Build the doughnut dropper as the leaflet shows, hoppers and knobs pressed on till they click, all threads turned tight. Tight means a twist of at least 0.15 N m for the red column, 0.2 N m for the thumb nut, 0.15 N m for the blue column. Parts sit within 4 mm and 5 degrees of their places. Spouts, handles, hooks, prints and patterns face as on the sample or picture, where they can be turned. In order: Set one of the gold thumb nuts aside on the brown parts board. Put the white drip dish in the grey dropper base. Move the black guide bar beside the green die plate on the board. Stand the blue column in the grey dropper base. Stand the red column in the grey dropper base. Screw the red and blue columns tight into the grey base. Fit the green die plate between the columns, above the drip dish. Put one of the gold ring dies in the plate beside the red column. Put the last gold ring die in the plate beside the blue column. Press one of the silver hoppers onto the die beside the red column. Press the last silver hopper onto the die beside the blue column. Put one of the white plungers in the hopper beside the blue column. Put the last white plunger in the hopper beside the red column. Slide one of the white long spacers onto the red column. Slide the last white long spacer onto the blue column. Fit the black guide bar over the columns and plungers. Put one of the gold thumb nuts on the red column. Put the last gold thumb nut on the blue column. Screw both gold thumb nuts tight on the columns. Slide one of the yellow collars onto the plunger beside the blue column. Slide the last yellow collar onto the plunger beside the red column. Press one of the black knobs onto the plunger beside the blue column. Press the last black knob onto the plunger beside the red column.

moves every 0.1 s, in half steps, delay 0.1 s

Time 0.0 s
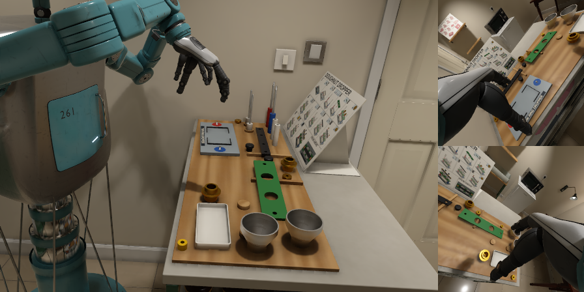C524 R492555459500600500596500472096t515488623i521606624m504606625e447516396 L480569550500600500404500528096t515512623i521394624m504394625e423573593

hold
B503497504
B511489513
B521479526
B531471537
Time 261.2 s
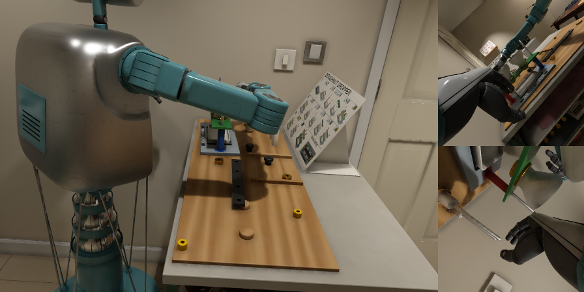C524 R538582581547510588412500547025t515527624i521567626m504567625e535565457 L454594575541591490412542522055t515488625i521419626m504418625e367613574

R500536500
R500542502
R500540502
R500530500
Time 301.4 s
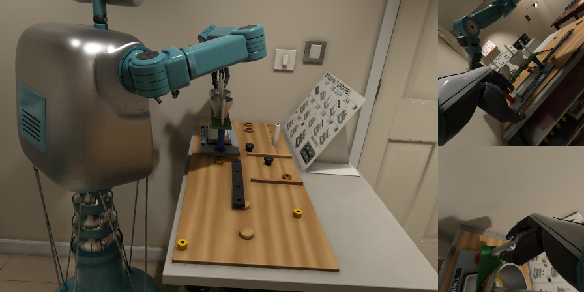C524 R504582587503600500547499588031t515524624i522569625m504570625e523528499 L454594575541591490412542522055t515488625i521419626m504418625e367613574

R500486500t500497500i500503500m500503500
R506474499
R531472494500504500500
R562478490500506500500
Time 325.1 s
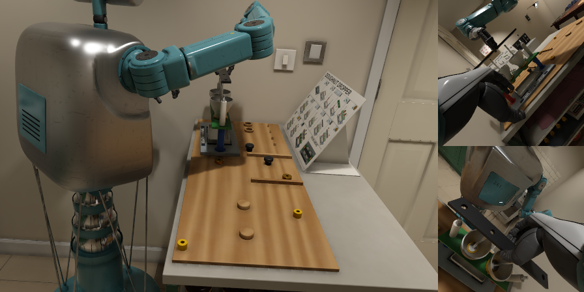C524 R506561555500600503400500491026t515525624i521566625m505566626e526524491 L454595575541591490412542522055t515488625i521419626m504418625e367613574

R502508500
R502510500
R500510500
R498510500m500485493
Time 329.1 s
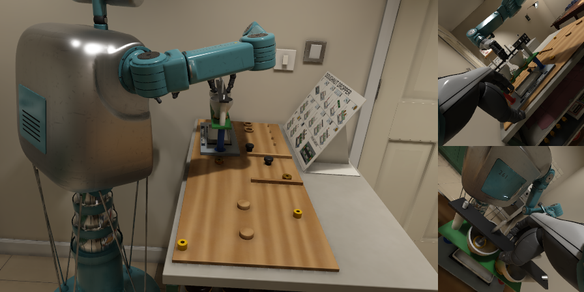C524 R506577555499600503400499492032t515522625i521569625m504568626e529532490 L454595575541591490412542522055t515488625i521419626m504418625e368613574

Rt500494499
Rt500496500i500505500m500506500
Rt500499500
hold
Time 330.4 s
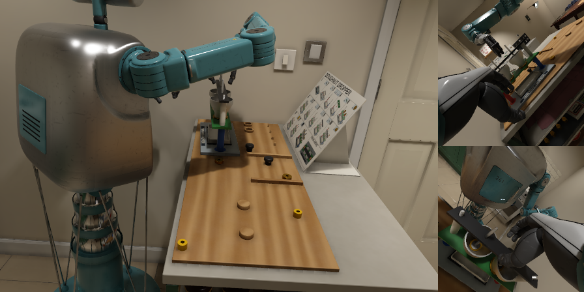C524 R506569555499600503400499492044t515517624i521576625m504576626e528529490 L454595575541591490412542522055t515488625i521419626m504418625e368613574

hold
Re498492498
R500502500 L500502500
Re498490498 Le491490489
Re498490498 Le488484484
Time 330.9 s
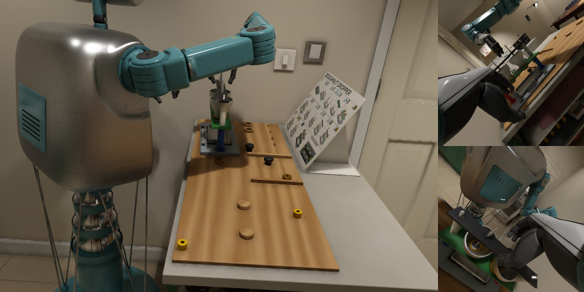C524 R506569555499600503400499492044t515517624i521576625m504576626e528528490 L454595575541591490412542522054t515488625i521419626m504418625e367612573

Re496486497 Le485478480
Re496486497 Le483476477
R500502500e494482497 L500502500e481472475
Re494480499 Le481470473
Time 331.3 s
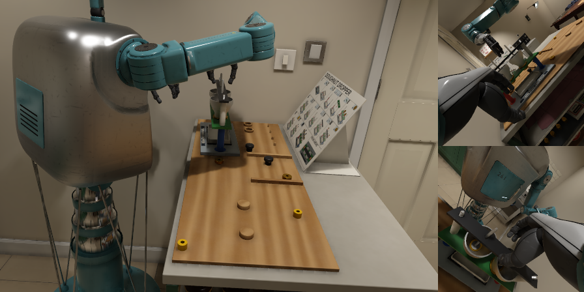C524 R506569555499600503400499492044t515517624i521576625m504576626e527525490 L454595575541591490412542522055t515488625i521419626m504418625e364609570

Re494480499 Le481466473
Re494478499 Le481464473
Re492478499 Le483462476
Re492478501 Le485462478
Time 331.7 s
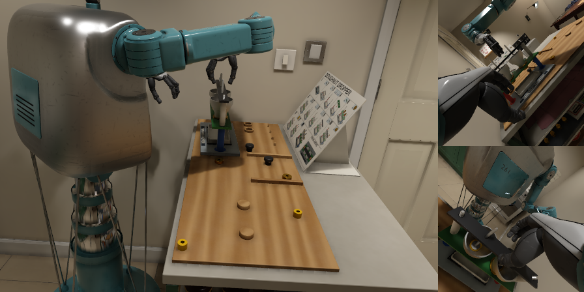C524 R506569555499600503400499492044t515517624i521576625m504576626e525520490 L454595575541591489412542522054t515488625i521419626m504418625e359600563

Re494478501 Le487462478
Re494478501 L500500500e487462478
R500500500e494480501 Le490464483
Re494484501 Le492470485
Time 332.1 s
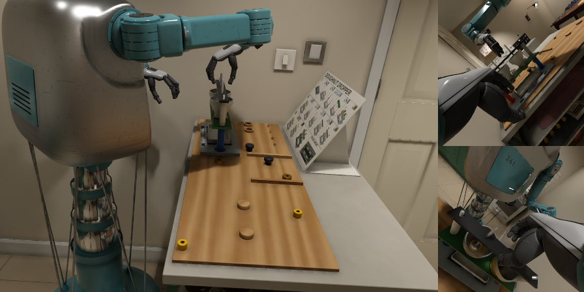C524 R506569555499600503400499492044t515517624i521576625m504576626e524516490 L454595575541591489412542522054t515488625i521419626m504418625e357593560

Re496486499 Le493476489
R500498500e496488499 L500498500e495480491
Re498490500 Le497484494
R500498500
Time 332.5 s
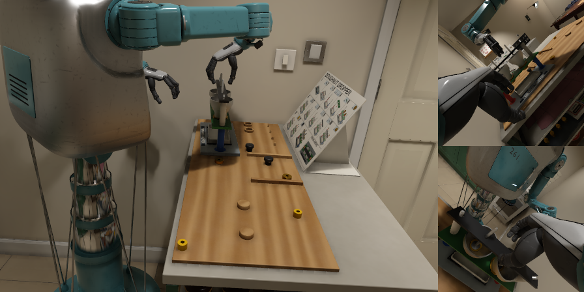C524 R506569555499600503400499492044t515517624i521576625m504576626e522512491 L454595575541591490412542522055t515488625i521419626m504418625e356587557

hold
hold
hold
hold
hold
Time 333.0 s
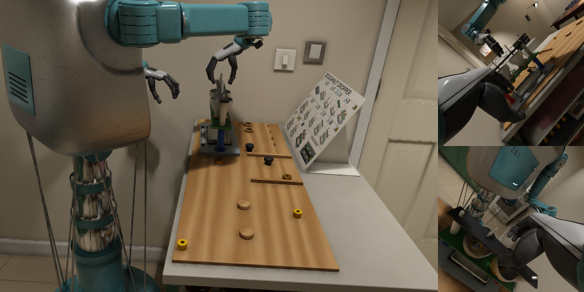C524 R506569555499600503400499492044t515517624i521576625m504576626e522512491 L454595575541591490412542522055t515488625i521419626m504418625e356587557

R500486498t500499500i500501500m500501500
R501474490500502500500
R501472462500512500500
R501476432500522500500
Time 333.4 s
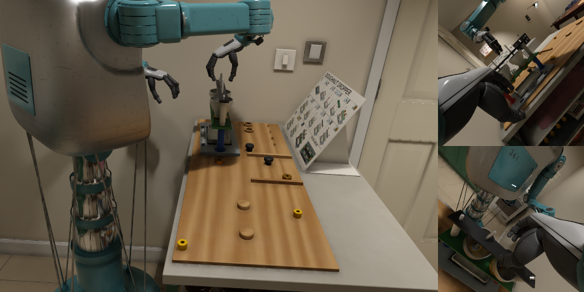C524 R506565553499600503400499494046t515517624i521577625m504577626e523511489 L454595575541591490412542522055t515488625i521419626m504418625e356587557

R505482406500530500500
R502490393498534500500e532484367
R501494391498536502500e519486359
R500500393498536502500
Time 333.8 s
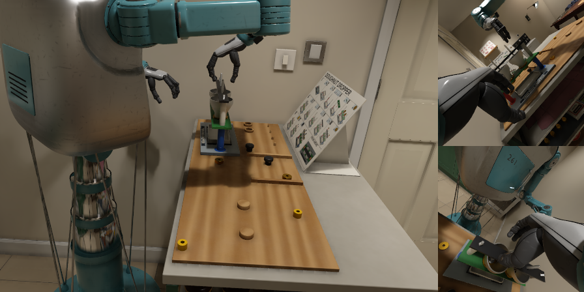C524 R507562533501600502401500517046t515516624i521577625m504577626e531508465 L454594575541591490412542522055t515488625i521419626m504418625e356587557

R502512399498536502500
R502522411498534502500
R501534432498526502500
R501542448498518502500
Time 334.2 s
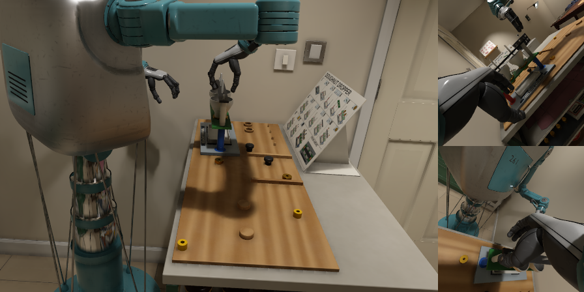C524 R508565513500600502409500542046t515516624i521577625m504577626e531509437 L454595575541591489412542522055t515488625i521419626m504418625e356586556

R501552460498510500500
R500560470
R501564480
R500566488e501510504
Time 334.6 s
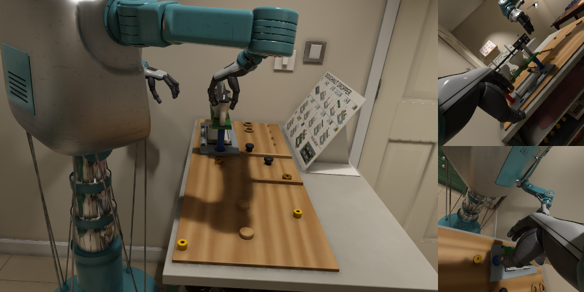C524 R508577504500600501412500548046t515516624i521577625m504577626e528514427 L454595575541591490412542522055t515488625i521419626m504418625e356586556

R501568494e504510513
R500568500
R500568500
R502568500
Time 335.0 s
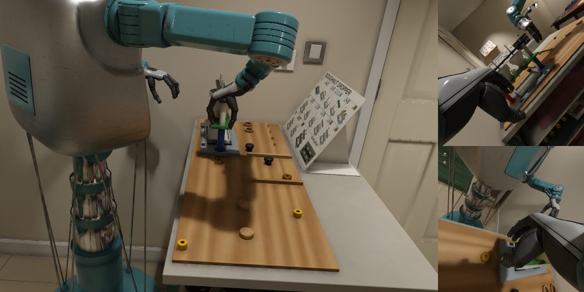C524 R508592503500600500412500547046t515516624i521577625m504577626e529517429 L454595575541591490412542522055t515488625i521419626m504418625e356587557

R502568500
R500568500
R500568500
R500566500
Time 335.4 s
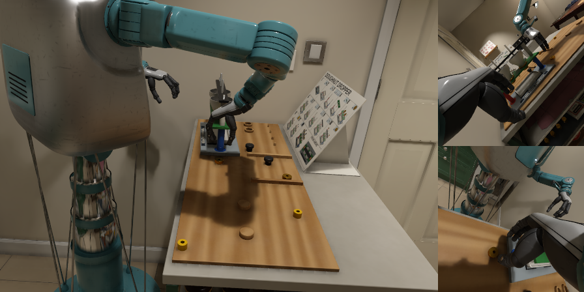C524 R508609503500600500412500547046t515516624i521577625m504577626e530524434 L454595575541591490412542522055t515488625i521419626m504418625e356587557

R500552500
R500536500e502512516
R500518500
hold
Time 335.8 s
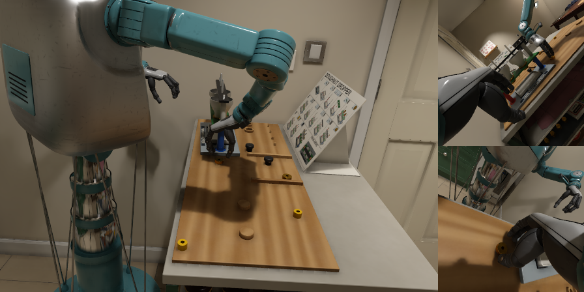C524 R508617503500600500412500547046t515516624i521577625m504577626e530527437 L454594575541591490412542522055t515488625i521419626m504418625e356587557

hold
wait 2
R498512500
R498524500
R498528500
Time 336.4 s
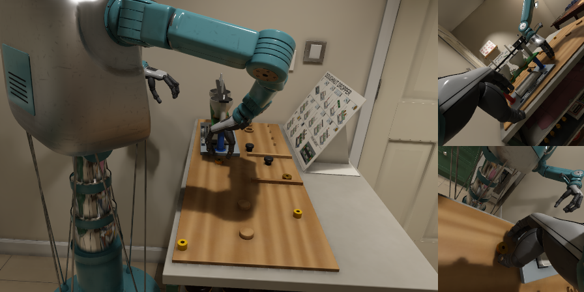C524 R508618503500600500412500547046t515516624i521577625m504577626e530528438 L454595575541591490412542522055t515488625i521419626m504418625e356587557

R500524500
R500514502
R500506500
hold
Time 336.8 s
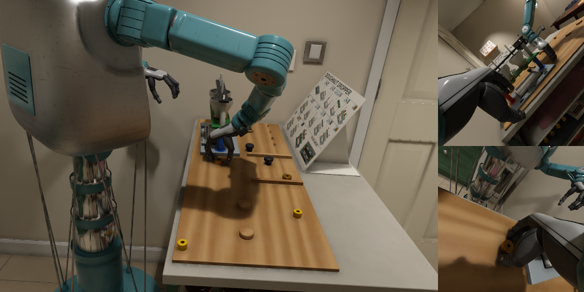C524 R508623504500600500412500547046t515516624i521577625m504577626e530530440 L454595575541591490412542522055t515488625i521419626m504418625e356587557

hold
R500500500
hold
Rt500503500i500498500m500497500
Rt500505500i500495500m500495500
Rt500505500m500495500
Rt500505500i500495500m500495500
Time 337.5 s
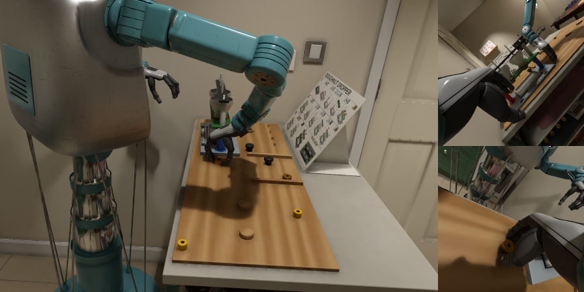C524 R508623503500600500412500547040t515519624i521574625m504574626e530530440 L454595575541591490412542522055t515488625i521419626m504418625e356587557

Rt500504500i500496500m500495500
Rt500504500i500496500m500494500
Rt500504500i500496500m500494500
Rt500504500i500496500m500494500
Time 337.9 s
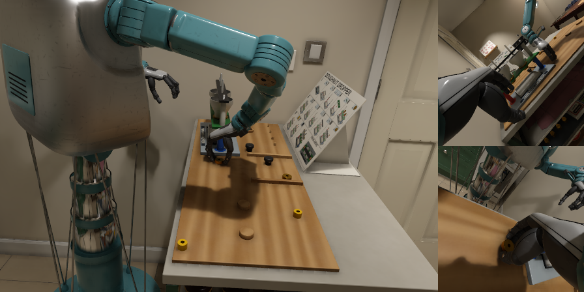C524 R508623503500600501412500547031t515523624i521570625m504569626e530530440 L454595575541591490412542522055t515488625i521419626m504418625e356587557

Rt500504500i500496500m500494500
Rt500504500i500496500m500499500
Rt500499500i500495500
Rt500502500i500499500m500498499
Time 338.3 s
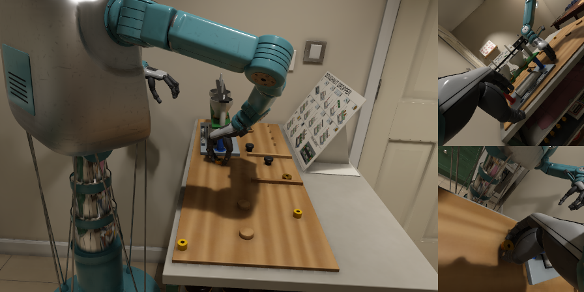C524 R508623503500600501412500547024t515526625i521565625m504565626e530530440 L454595575541591490412542522055t515488625i521419626m504418625e356587557

Rt500509498i500496499m500494498
Rt501516496i499493498m501493498
R500498500t501516496
R500486500t501516496i499492498m501493498
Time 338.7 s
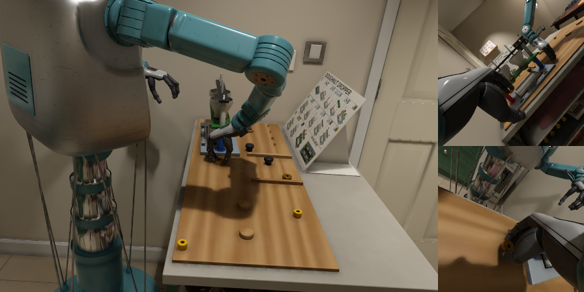C524 R508623503500600501412500547022t515527625i521564625m504564626e530530440 L454595575541591490412542522055t515488625i521419626m504418625e356587557

R500470500t501515496i500492497
R498444502
R495420505498498502500t501516496i500491497m500492497e501462478
R490406513t501518495i499491497e502456484
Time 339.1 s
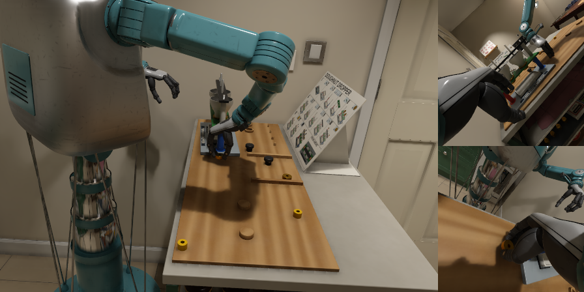C524 R507614504500600501412500547021t515527624i521563625m504564626e530525436 L454595575541591490412542522055t515488625i521419626m504418625e356587557

R483404520500502500500t501520494i499490497m500491496e501458490
R471410532500506500500t502521493i499489496
R464416545500512500500i499489497
R451428560500520502500
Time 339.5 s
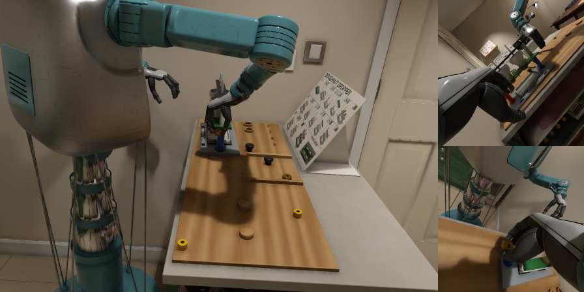C524 R504596508500600500413500549021t515528624i521563625m504563626e530519435 L454595575541591490412542522055t515488625i521419626m504418625e356587557

R442440571500524502500
R437454578500524500500e511466568
R436464584500524500500t501519494i500488496m501490496e506466588
R443466589500526500500e502464591
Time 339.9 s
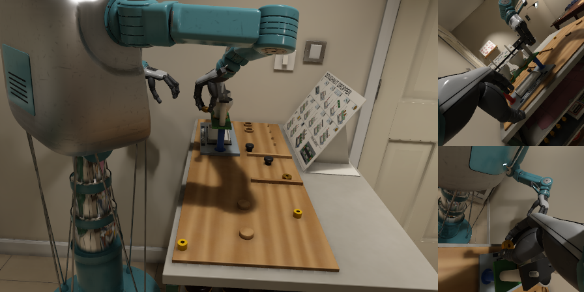C524 R492583522500600500421501562021t516528624i521564625m504564626e532513445 L454595575541591490412542522055t515488625i521419626m504418625e356587557

R455466595502528502500e493464594 Le500498500
R474466599502528502500e486466591
R494462604502528500500
R515466601500528500500
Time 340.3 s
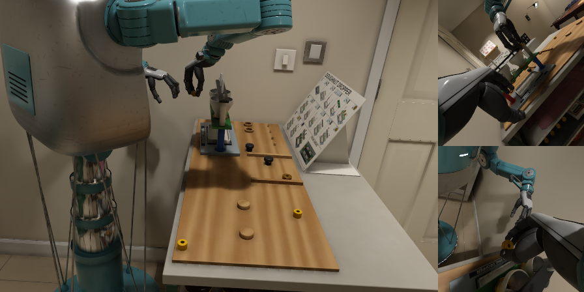C524 R482576543500600500435500576021t516528624i522563625m504564626e531505465 L454594575541591490412542522055t515488625i521419626m504418625e356586557

R531466599500528500500
R548468593502526500500
R559468589502524500500e482494544
R563470587502524500500
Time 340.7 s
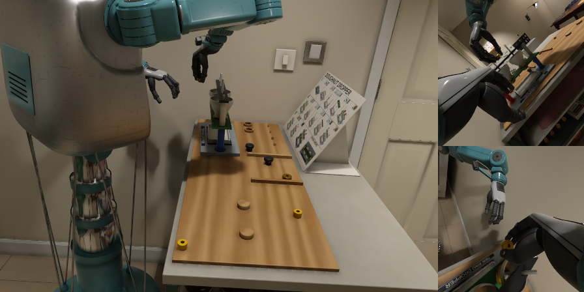C524 R490568566500600500453500588021t516528624i522563625m504564626e525502482 L454595575541591490412542522055t515488625i521419626m504418625e356587557

R561472585500524498500
R556486576500522498500
R548500563502518498500
R529516538
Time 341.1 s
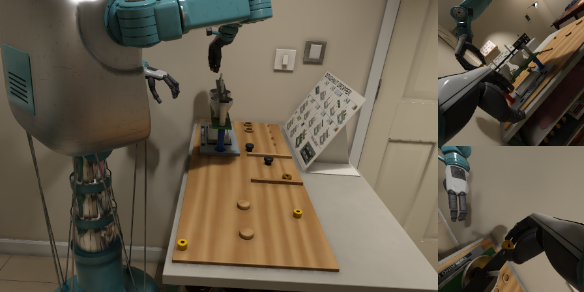C524 R501563582500600499467501594021t516528624i522563625m504564626e522503490 L454595575541591490412542522055t515488625i521419626m504418625e356587557

R512526514e494512511
R502520502500500500500
hold
hold
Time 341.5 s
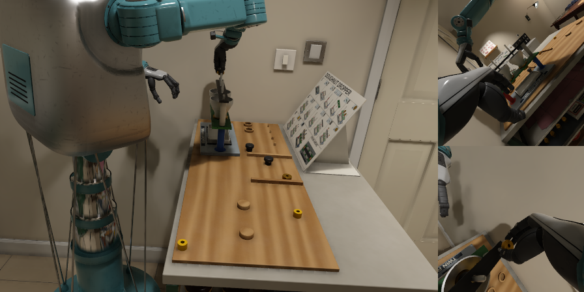C524 R504567587500600500471500596021t516528624i522563625m504564626e519506494 L454595575541591490412542522055t515488625i521419626m504418625e356587557

R500500498
hold
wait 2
R500502500
R500506500
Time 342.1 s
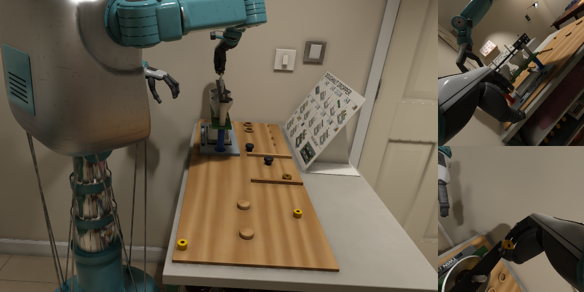C524 R504567587500600500470500596021t516528624i522563625m504564626e520506494 L454595575541591490412542522055t515488625i521419626m504418625e356587557

R500510500
R500512500
R500512500
R500510500t500514497i499492498m500492497
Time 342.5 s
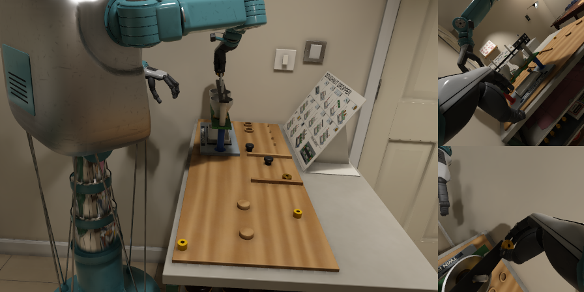C524 R504569587500600500470500596021t516528624i522563625m504564626e520507494 L454595575541591490412542522055t515488625i521419626m504418625e356587557

R500510500500500498500t500513497
R500510500
R500510500t500515496i499493498
R500508500
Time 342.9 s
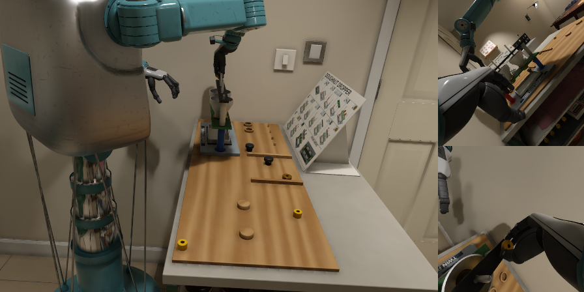C524 R504571587501600500470500596021t516527625i521563625m504563626e520508495 L454595575541591490412542522055t515488625i521419626m504418625e356587557

R502504500
Rt500517495i499491497
Rt500519495i499490497m501491497
Rt501521493i500489496m501491496
Ri500489496
R502502500500514500500t500519494
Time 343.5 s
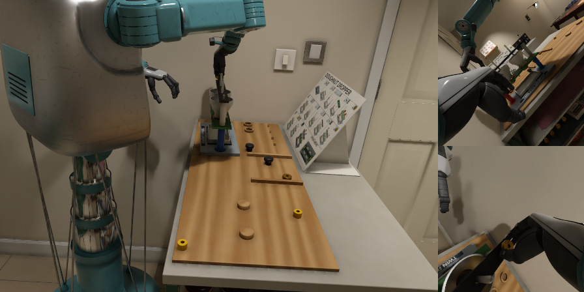C524 R504572587501600500470500596021t516528625i521563625m504563626e520509495 L454594575541591490412542522055t515488625i521419626m504418625e356587557

R502502500500538500500t500518495i499490497m500491497
R502502500500558500500e481432507
R502502500500566500500t500517495i499491497m500492497e476440515
R502502500500568500500e477464517
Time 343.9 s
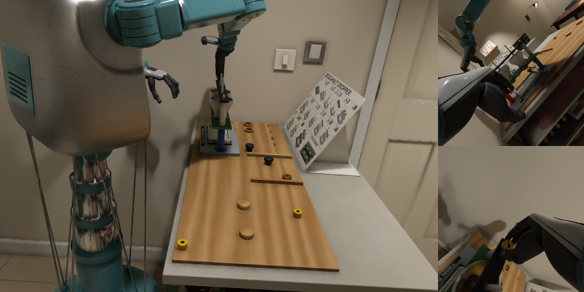C524 R504572587501600500507500600021t515528624i522563625m504563626e516498496 L454594575541591490412542522055t515488625i521419626m504418625e356586557

R502502500500580500500t500515496i499492498e483498522
R504502503500594500500t501516496e480518532
R506502503502606500500
R506502501502612500500i499492497
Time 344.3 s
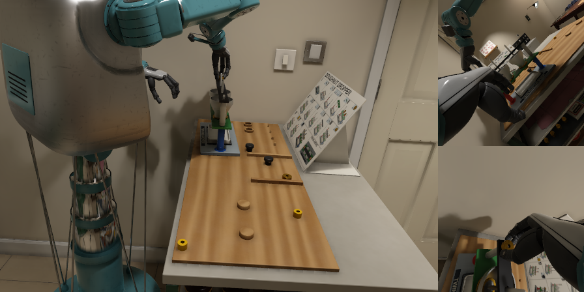C524 R504572587500600500559500581021t515527625i521563625m504563625e513499501 L454594575541591490412542522055t515488625i521419626m504418625e356586557

R504502501500582500500
R502502500500536500500
hold
hold
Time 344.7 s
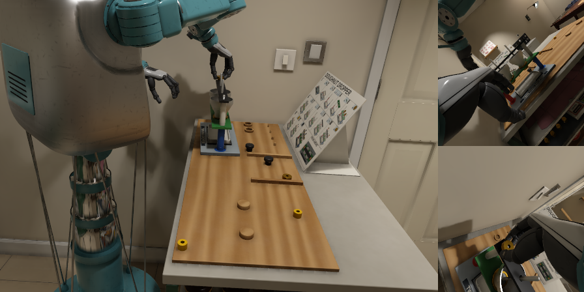C524 R505572588500600500589500545021t515527625i521562625m504562625e505501510 L454595575541591490412542522055t515488625i521419626m504418625e356586557

R502502498t500516496i500494498m501494498
Rt500507498i500497499m500497499
Rt500499500i500501500m499500500
R502502498500498500500t500499500m500501500
R502502498500492500500t500499500i500502500m500502500e503490494
R500502498500482500500t500499500i500502500m500503500
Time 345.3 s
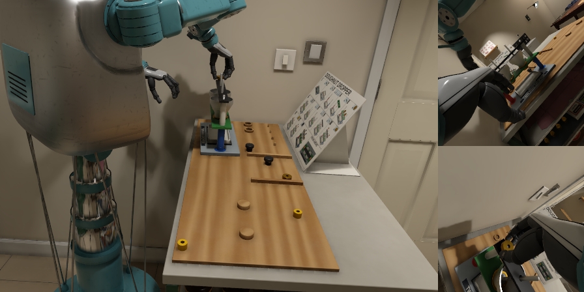C524 R505572587500600500589500546025t516524625i521564625m504563626e505500509 L454595575541591490412542522055t515488625i521419626m504418625e356586557

R500502500500460500500t499497500i500504500m500504500
R500500500500442500500t499492500i500510501m500511500
R500500500500456500500t499490499i500510501m500511500
R498500500500482500500t499495499i500508500
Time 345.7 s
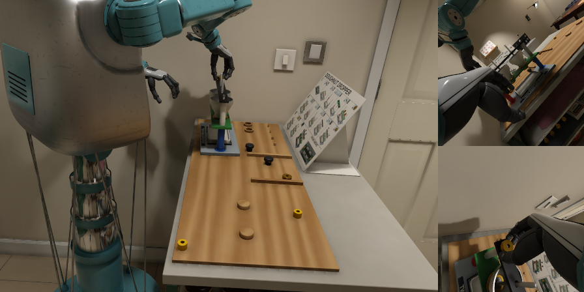C524 R505573587500600500574500567032t516521625i521568625m504568626e510500505 L454595575541591490412542522055t515488625i521419626m504418625e356586556

Rt500499500i500504500
Rt500502500
hold
hold
